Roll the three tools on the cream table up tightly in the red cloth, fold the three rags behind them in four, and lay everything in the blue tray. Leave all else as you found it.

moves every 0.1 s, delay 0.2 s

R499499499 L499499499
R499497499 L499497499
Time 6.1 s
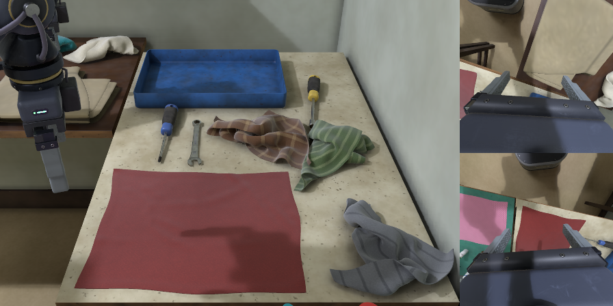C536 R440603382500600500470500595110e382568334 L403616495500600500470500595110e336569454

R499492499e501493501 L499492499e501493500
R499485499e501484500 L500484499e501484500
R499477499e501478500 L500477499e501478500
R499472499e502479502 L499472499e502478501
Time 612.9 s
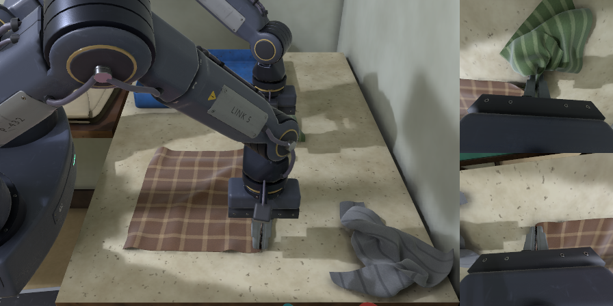C536 R514653389499600501400499501003e470540351 L521651465500600500600500499005e460547489

L500499507
L499499507
L499499507
L499499507
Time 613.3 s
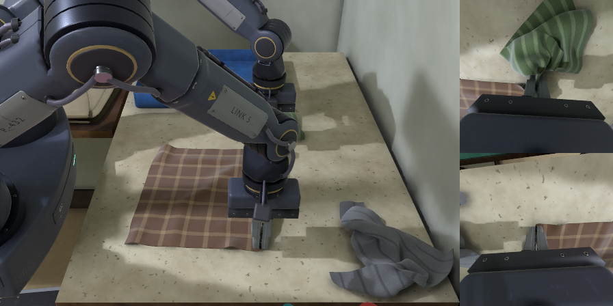C536 R514653389499600501400499501003e470540351 L521651467500600500600500499005e460547490

L499499508
L499499508
L499499509
L500499509
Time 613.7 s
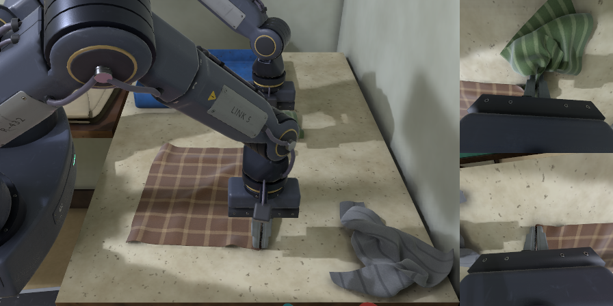C536 R514653390499600501400499501003e470540351 L521651469500600499600500499005e460547491

L500499509
L499499509
L499499510
R499499500499500499495 L499499507
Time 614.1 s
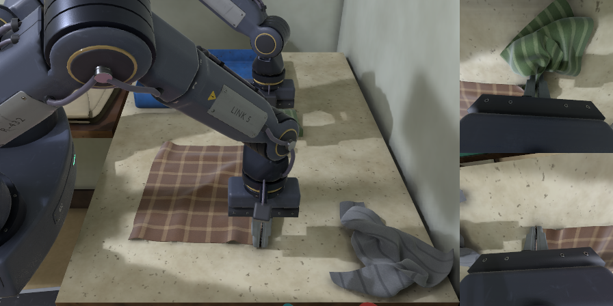C536 R514653389499600501400499501002e470540351 L521651472500600500600500499005e459547493

L499499506
L499498506
L499499507
L500499507
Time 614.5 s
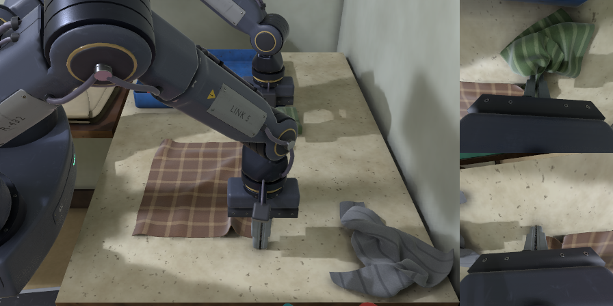C536 R514653389500600500400500501001e470540352 L521651474500600500600500499005e459547494

L499499508
L499499508
L499499509
L500499509
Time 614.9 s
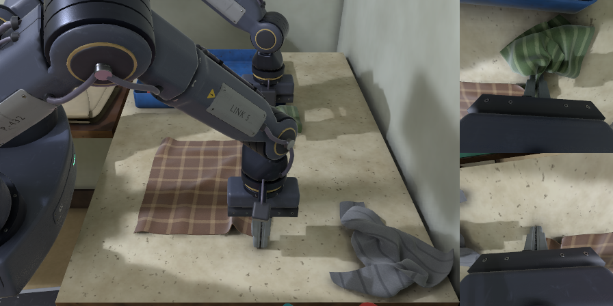C536 R514653390500600501400500501001e470540352 L521651476500600499600500499005e458547495

L500499510
R499500495 L499499511
L499499512
L499499512
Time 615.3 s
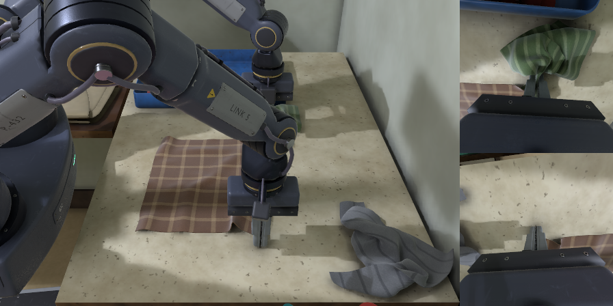C536 R514652390500600501400500501001e470540352 L521651478500600499600500498005e458548496

L500499513
R499501493498500501500 L500499513
L500499514
L499499515
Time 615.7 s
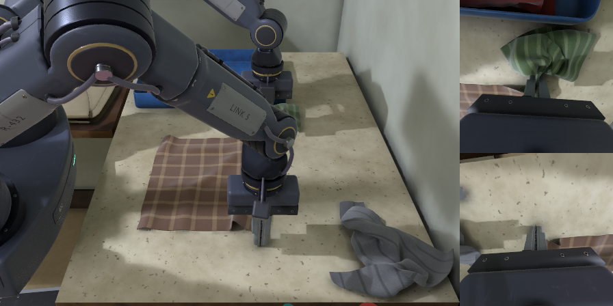C536 R514652391500600502400500501001e470540352 L521651480500600498600500498005e457548497

L499499514
hold
hold
hold
